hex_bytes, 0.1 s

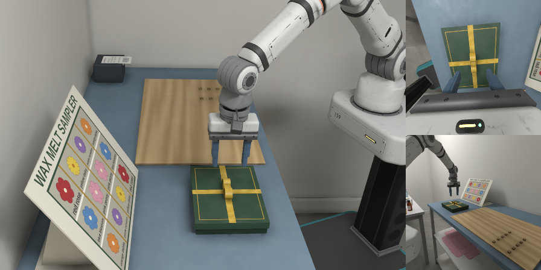R 90 586 860, 0 100 1, -100 0 -8, 60. Base. Camera 721, 2 51 86, 100 -4 0

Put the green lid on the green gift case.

8028007B680080080073F800800800
